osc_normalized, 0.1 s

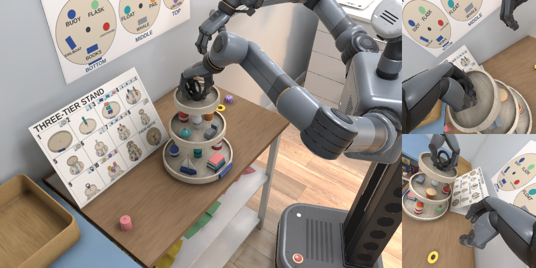R 599 -128 304, 0 0 -100, 77 64 0, 42, tips 17 18 124, 26 76 125, 6 76 125, -13 40 67. L 597 119 293, -1 1 -100, -96 29 1, 21, tips 18 -29 123, 25 -64 124, 6 -68 124, -14 -62 121. Base. Camera 393 1018 970, 16 -72 -68, -98 -21 0

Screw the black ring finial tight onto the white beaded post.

[0.000, 0.000, 0.000, 0.000, 0.000, 0.000, 0.13, 0.000, 0.000, 0.000, 0.000, 0.000, 0.000, 0.000, 0.000, 0.000, 0.000, 0.000, 0.000, 0.000, 0.000, 0.000, 0.001, -0.001, -0.306, 0.87, 0.000, 0.000, 0.000, 0.000, 0.000, 0.000, 0.000, 0.000, 0.000, 0.000, 0.000, 0.000, 0.000, 0.000, 0.000]
